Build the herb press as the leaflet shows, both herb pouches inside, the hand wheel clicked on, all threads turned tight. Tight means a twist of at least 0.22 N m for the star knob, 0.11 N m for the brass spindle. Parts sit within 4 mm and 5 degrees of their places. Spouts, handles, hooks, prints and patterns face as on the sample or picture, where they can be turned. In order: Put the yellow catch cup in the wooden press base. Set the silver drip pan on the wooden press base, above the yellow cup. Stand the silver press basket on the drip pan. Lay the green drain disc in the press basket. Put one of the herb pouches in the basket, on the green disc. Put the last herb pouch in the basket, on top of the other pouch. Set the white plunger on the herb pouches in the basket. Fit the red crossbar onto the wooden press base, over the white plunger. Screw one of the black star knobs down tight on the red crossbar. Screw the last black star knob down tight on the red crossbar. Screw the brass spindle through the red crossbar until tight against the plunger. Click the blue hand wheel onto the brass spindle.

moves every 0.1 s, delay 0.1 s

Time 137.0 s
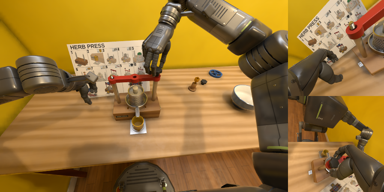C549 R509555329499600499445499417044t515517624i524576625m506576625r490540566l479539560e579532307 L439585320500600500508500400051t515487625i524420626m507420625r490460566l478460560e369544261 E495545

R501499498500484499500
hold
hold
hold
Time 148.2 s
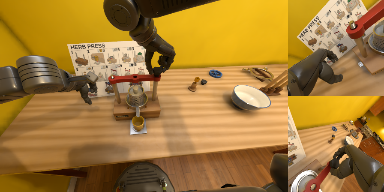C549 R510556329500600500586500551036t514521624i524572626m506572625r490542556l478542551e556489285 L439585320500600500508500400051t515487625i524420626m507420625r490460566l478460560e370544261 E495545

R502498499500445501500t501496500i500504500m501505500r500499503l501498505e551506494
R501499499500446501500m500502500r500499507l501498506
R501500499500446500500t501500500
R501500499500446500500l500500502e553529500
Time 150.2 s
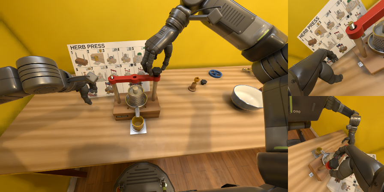C549 R509555329499600499411499454045t515517624i524577626m506576625r490541566l478539560e589535303 L439585320500600500508500400051t515487625i524420626m507420625r490460566l478460560e369544261 E495545

hold
R500500499
hold
hold
hold
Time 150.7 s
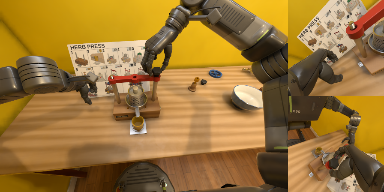C549 R509556329500600499411499455045t515517624i524577626m506576625r490541566l478539560e589535303 L439585320500600500508500400051t515487625i524420626m507420625r490460566l478460560e369544261 E495545

Rt500505500i500493499m500495500
hold
Ri500494500m500495500
R501499499500501500500t500504500i500496500m500495500
Ri500501500m501495500
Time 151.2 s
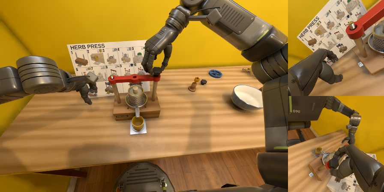C549 R509556329500600499411499455035t515521624i524571625m506572625r490541566l478539560e589535303 L439585320500600500508500400051t515487625i524420626m507420625r490460566l478460560e369544261 E495545

R501499500500504500500t500499500m501495500
R501499500500521500500t500503499i499497499m500498499e515494490
R501499499500540500500t501511498i499493499m499495498r500500498l501500498
R502499498500550500500t501516497i499491499m499495498r500500497e532484475
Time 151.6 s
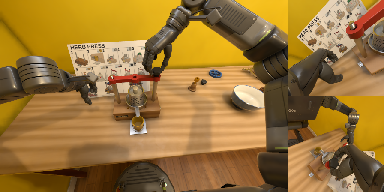C549 R509556329500600499406500465033t515521624i524571625m507568626r490541566l478539560e591534302 L439585320500600500508500400051t515487625i524420626m507420625r490460566l478460560e370544261 E495545

R502499498500552500500t503517497m500494498l501501497
R501499498501552500500t504518496i499490498m500493498r500500497
R499499498501552500500t505519495i498488497m500491497r500500497l501500497
R499499498500553500500t505522494i498488497l500500498
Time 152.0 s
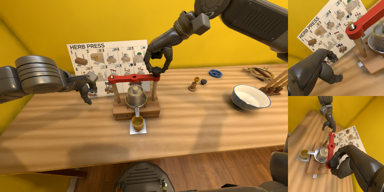C549 R510556329500600499407500536030t513524624i524570626m506567625r490541563l479540557e601526293 L438585320500600500508500400051t515487625i524420626m507420625r490460566l478460560e369543261 E495545

R499499498500553500500r500500497l500500498e488466492
R498499498501552500500l500500498
R498499498501552500500r500501497l500501498
R498499499501552500500e460465503
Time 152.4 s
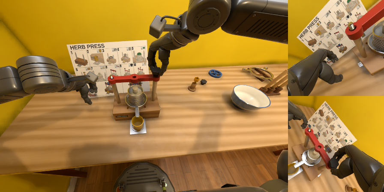C549 R510556329499600499455500590029t513524624i524569625m506567625r490540559l479540554e598514289 L438585320500600500508500400051t515487625i524420626m507420625r490460566l478460560e369544261 E495545

R498499500500553499500t507522494r500501498l500501498
R497499500500553499500
R497499501501552499500e448478505
R498499501501552499500r499501499l500501499e447480502
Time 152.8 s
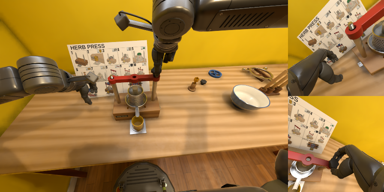C549 R510556329499600500528500596029t513523624i524569625m506567625r490541557l478541552e581502291 L438585320499600500508500400051t515487625i524420626m507420625r490460566l478460560e369544261 E495545

R498499501500552499500e444473491
R498499502500553500500e445476489
R498499502501550500500t508523494r500501500
R498499502501532500500
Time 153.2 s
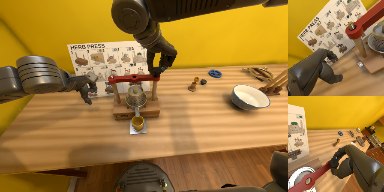C549 R510556329500600500585500553029t512524624i524569625m506567625r490542556l478542551e560492289 L439585320500600500508501400051t515487625i524420626m507420625r490460566l478460560e369544261 E495545

R499499503500513500500
Rt510521494i498487497m500490496
hold
Rt507516496i499490497m500492497
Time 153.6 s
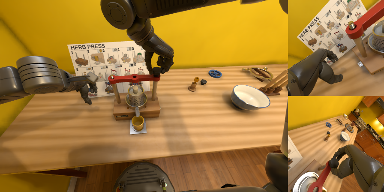C549 R510556329500600501596500527029t513524624i523569626m506568625r490543556l478542551e554493290 L439585320500600500508500400051t515487625i524420626m507420625r490460566l478460560e369544261 E495545

Rt502506499i500497499m500498499
Rt499500500i500501500m500501500
R500499503500499500500t499499500i500501500m500502500
R500499502500495500500t500498500i500502500m500502500
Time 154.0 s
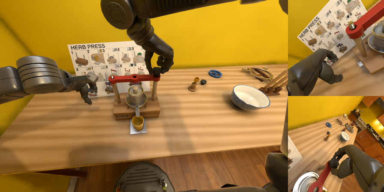C549 R510556329500600501596500527031t512523624i523570626m505569625r490543556l478542551e554493290 L439585320500600500508500400051t515487625i524420626m507420625r490460566l478460560e369544261 E495545

R500500501500479500500t501498500i500502500m500502500e512497496
R501500500500462500500t501495500i500505500m500505500r500499501l500499501
R502499499500452500500t502495500i500505500m501506500r500500503l500500503
R502498498500449500500t502497500i500503500r500499504l500499504e545504494
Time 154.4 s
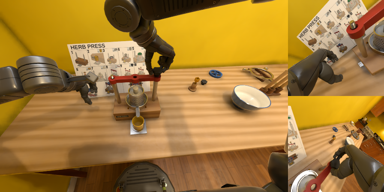C549 R509556329500600501586499552038t512520624i523573626m505573626r490543556l478542551e560492288 L439585320500600500508500400051t515487625i524420626m507420625r490460566l478460560e370544261 E495545

R502499498500448500500t502499500m501502500l501497504
R501499499500449500500r500497504l501498505
R501499499499450501500m500499500r500498504e550522497
R501499499499450501500
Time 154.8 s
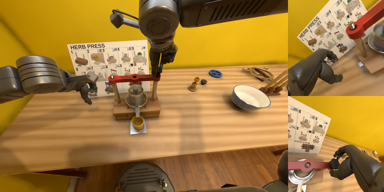C549 R509556329500600501529499596045t514517624i523576626m506577626r490541561l478539556e579496287 L439585320500600500508500400051t515487625i524420626m507420625r490460566l478460560e369544261 E495545

R501499499500449500500r500500502l501500502
R501500499500449500500r500500502e538534500
R501500500500449500500
R501499500500452501500
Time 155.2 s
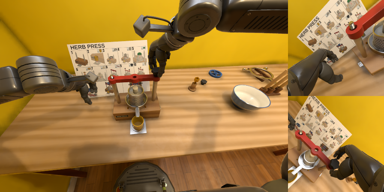C549 R509556329500600500459500591044t515517624i523576626m506576626r490540565l479539559e596508286 L438585320500600500508500400051t515487625i524420626m507420625r490460566l478460560e369544261 E495545

R501499500500469501500
hold
hold
hold
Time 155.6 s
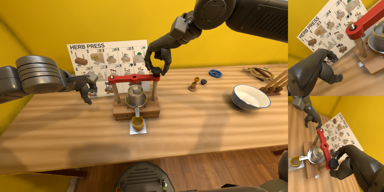C549 R509556329499600500423500564044t515517624i523576626m506576626r490540565l479539560e602517288 L438585320500600500508500400051t515487625i524420626m507420625r490460566l478460560e369544261 E495545

hold
hold
R501499498
hold
hold
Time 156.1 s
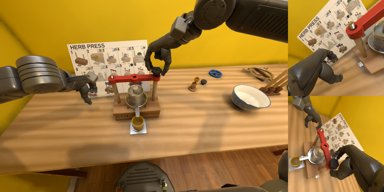C549 R509556329499600500423500564044t515517624i523576626m506576626r490540565l479539560e602517288 L439585320500600500508500400051t515487625i524420626m507420625r490460566l478460560e369544261 E495545

hold
Rt500505500i500494500m500494500
hold
R500499499500501500500t500505500i500494500m500494500
Rt500504500i500494500m500494500
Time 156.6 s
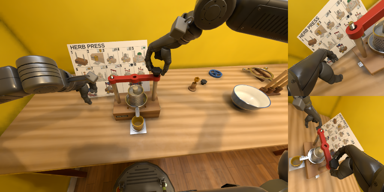C549 R509556329499600500423500564036t515520624i523572626m506572626r490540565l479539560e602517288 L439585320500600500508500400051t515487625i524420626m507420625r490460566l478460560e369544261 E495545

Rt500499500i500494500m500494500
Rt501501500i500498500m500499500
R501500499500501500500t502518496i499492498m500492497r500501499l500500499
Rt504535488i498485495m499485493r500500497l500500497
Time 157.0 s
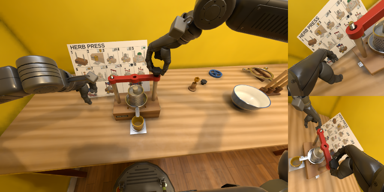C549 R509556329499600500424500565033t514520625i524568626m506568626r490540565l479539560e602517288 L439585320500600500508500400051t515487625i524420626m507420625r490460566l478460560e369544261 E495545

Rt506545480i497479492m499480490
R500499499500504500500t505543481m499480490r500500497l501500497
R500499499500521500500t506543481i497476491m499478490r500500497l501501497e494483495
R500499499500538500500
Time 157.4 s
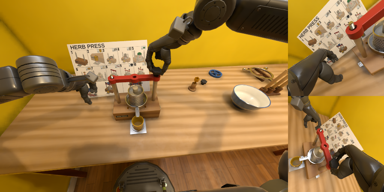C549 R509556329499600499425500567028t514524624i524567626m506567625r490540562l479539557e602517288 L438585320500600500508500400051t515487625i524420626m507420625r490460566l478460560e369544261 E495545

R500499500501540500500r500500497l500500498
R500499500501531500500r500501497l500500498e481477497
R501499500500524500500
R501499500500521500500r500501498l500501498
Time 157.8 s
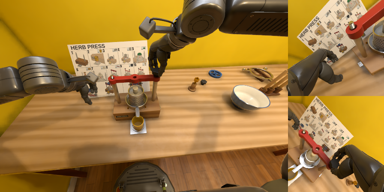C549 R509556329499600500465499594028t513524624i524567625m503566625r490540559l479540554e596507286 L439585320500600500508500400051t515487625i524420626m507420625r490460566l478460560e369544261 E495545

R500499500500521500500
R500499499500521500500
R500499499500521500500m502480491r499501499l500501499
R500499500500521500500e479485499
